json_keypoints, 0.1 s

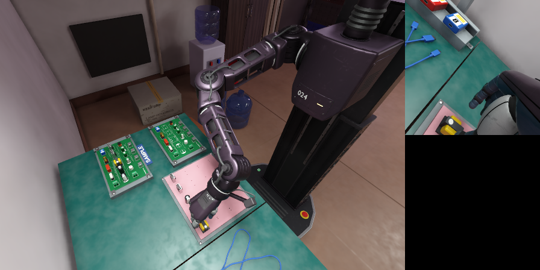R 557 54 57, 0 0 -100, 100 -1 0, 22, tips 12 15 105, 12 63 106, 6 37 62, -8 33 55, -18 33 50. Base. Camera 682 225 640, -39 -57 -73, -83 56 1
{"arm": {"points": [557.0, 54.0, 177.4, 535.8, 54.7, 57.4, 577.8, 54.2, 57.4], "thumb": [12.4, 15.5, 104.8], "index": [12.5, 63.2, 105.6], "middle": [5.6, 36.8, 62.4], "ring": [-8.3, 33.5, 55.0], "little": [-18.3, 32.5, 49.8]}, "base": [0.0, 0.0, 0.000]}

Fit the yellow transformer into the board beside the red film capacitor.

{"arm": {"points": [557.0, 53.9, 168.9, 536.0, 54.5, 48.9, 577.7, 54.0, 48.8], "thumb": [12.6, 15.9, 104.8], "middle": [5.6, 36.8, 62.6], "ring": [-8.3, 33.5, 55.1], "little": [-17.9, 32.5, 49.3]}, "base": [-0.1, 0.1, 0.000]}
